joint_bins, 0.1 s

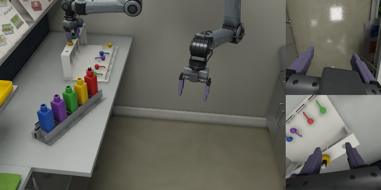R joints 2 3 48 89 16 -93 11, 297 -570 261, 0 0 -100, 96 27 0, 58. L joints -18 3 9 124 20 -98 -2, 343 352 359, 16 7 -99, 42 -91 0, 94. Torso joints 777. Base. Camera 1275 989 1183, -57 -57 -60, -71 70 1

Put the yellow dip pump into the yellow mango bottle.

133 134 140 118 115 131 109 158 128 128 128 128 128 128 128 255 128 128 128 128
